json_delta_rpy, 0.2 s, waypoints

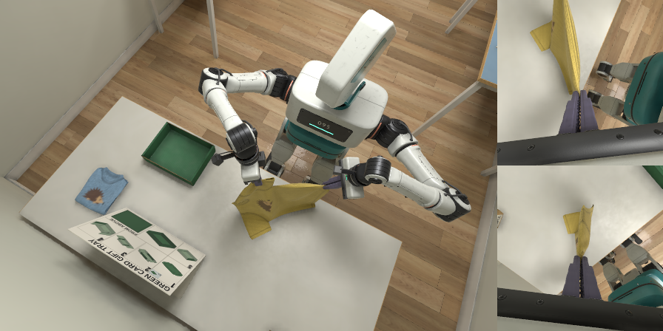R 464 -114 351, 1 26 -97, -85 -51 -14, 3. L 332 110 268, 0 -27 -96, -85 -50 14, 3. Base. Camera 732 -34 1196, -33 -15 -93, -47 88 3

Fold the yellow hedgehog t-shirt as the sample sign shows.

{"right": {"position": {"x": -57.6, "y": -9.5, "z": 32.9}, "rotation": {"roll": 2.2, "pitch": 3.8, "yaw": -9.8}}, "left": {"position": {"x": -10.3, "y": 13.7, "z": 32.2}, "rotation": {"roll": -1.9, "pitch": -3.4, "yaw": -11.6}, "grip": 0.01}}
